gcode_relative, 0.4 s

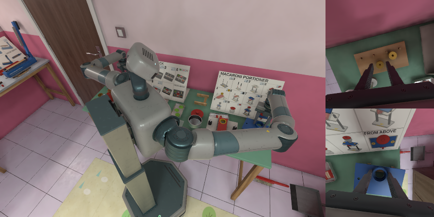R 752 -254 58, 0 0 -100, 34 -94 0, 52. L 262 808 47, 0 0 -100, 46 -89 0, 44. Base. Camera -127 -495 987, 34 60 -73, 83 -56 -7

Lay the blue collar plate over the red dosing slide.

T1 G91 G1 X-40.5 Y8.3 Z84.3 A0.2 B-0.3 C1.9 S42.4
